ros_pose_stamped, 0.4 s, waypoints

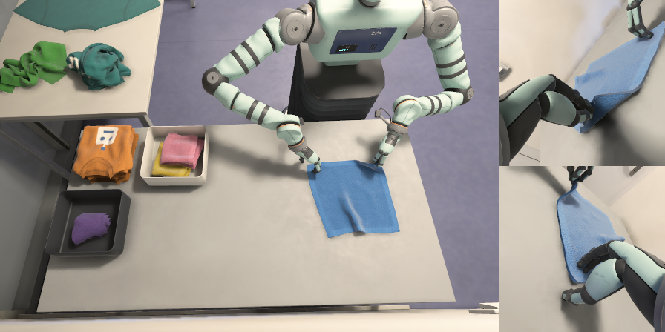R 450 -176 774, 2 2 -100, 66 75 3, 42, tips 13 12 105, 18 67 105, 3 66 105. L 463 59 807, 30 -16 -94, -83 44 -34, 0, tips 12 -36 104, 19 -39 104, 2 -46 106. Base. Camera 923 -379 1797, -42 -1 -91, 3 100 -3
right_pose: {position: {x: 0.4501, y: -0.1756, z: 0.7736}, orientation: {x: 0.354, y: 0.935, z: 0.014, w: 0.007}}
right_gripper: {position: 0.0419}
right_thumb: {thumb_x: 0.0132, thumb_y: 0.0123, thumb_z: 0.1050}
right_index: {index_x: 0.0178, index_y: 0.0671, index_z: 0.1052}
right_middle: {middle_x: 0.0030, middle_y: 0.0664, middle_z: 0.1050}
left_pose: {position: {x: 0.4630, y: 0.0594, z: 0.8071}, orientation: {x: -0.508, y: 0.844, z: -0.148, w: 0.089}}
left_gripper: {position: 0.0000}
left_thumb: {thumb_x: 0.0119, thumb_y: -0.0355, thumb_z: 0.1043}
left_index: {index_x: 0.0192, index_y: -0.0388, index_z: 0.1041}
left_middle: {middle_x: 0.0024, middle_y: -0.0461, middle_z: 0.1059}
base: {forward: 0.0000, left: 0.0000, turn_left: 0.000}

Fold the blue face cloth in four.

right_pose: {position: {x: 0.4524, y: -0.1735, z: 0.7727}, orientation: {x: 0.354, y: 0.935, z: 0.006, w: 0.002}}
right_gripper: {position: 0.0293}
right_thumb: {thumb_x: 0.0126, thumb_y: 0.0167, thumb_z: 0.1039}
right_index: {index_x: 0.0178, index_y: 0.0620, index_z: 0.1052}
right_middle: {middle_x: 0.0030, middle_y: 0.0623, middle_z: 0.1049}
left_pose: {position: {x: 0.4628, y: 0.0593, z: 0.8073}, orientation: {x: -0.508, y: 0.844, z: -0.148, w: 0.089}}
left_thumb: {thumb_x: 0.0144, thumb_y: -0.0516, thumb_z: 0.0972}
left_index: {index_x: 0.0169, index_y: -0.0317, index_z: 0.1007}
left_middle: {middle_x: 0.0035, middle_y: -0.0387, middle_z: 0.1025}
base: {forward: 0.0000, left: -0.0001, turn_left: 0.000}
